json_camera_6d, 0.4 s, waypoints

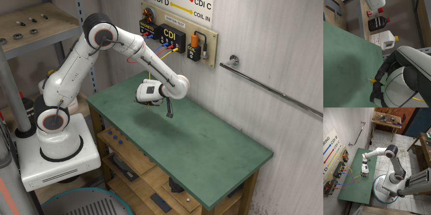R -63 -20 1581, 2 26 97, -98 -17 6, 0, tips 24 53 154, 26 77 157, 9 64 90, -14 60 80, -31 59 73. Base. Camera 1049, -2 -78 -63
{"arm": {"position": [-0.063, -0.020, 1.581], "rotation": [-0.176, 0.952, -0.251, -0.984, -0.165, 0.061], "gripper": 0.000, "thumb": [0.024, 0.053, 0.154], "index": [0.026, 0.077, 0.157], "middle": [0.009, 0.064, 0.090], "ring": [-0.014, 0.060, 0.080], "little": [-0.031, 0.059, 0.073]}, "base": [0.000, 0.000, 0.000]}

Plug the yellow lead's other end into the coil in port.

{"arm": {"position": [-0.049, -0.054, 1.548], "rotation": [0.326, 0.893, -0.312, -0.945, 0.308, -0.105], "gripper": 0.000, "thumb": [0.028, 0.079, 0.139], "index": [0.032, 0.052, 0.140], "middle": [0.009, 0.064, 0.089], "ring": [-0.014, 0.061, 0.080], "little": [-0.031, 0.059, 0.073]}, "base": [0.000, 0.000, 0.000]}
